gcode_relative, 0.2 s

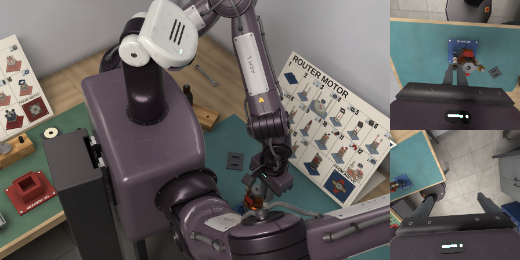R 368 -493 458, 0 0 -100, 0 -100 0, 110. L 341 -44 182, 0 0 -100, -24 97 0, 9. Base. Camera -113 -636 1269, 25 61 -75, 92 -39 0

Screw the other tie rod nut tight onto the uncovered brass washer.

T2 G91 G1 X0.0 Y0.0 Z0.0 A0.0 B0.0 C0.0 S24.0
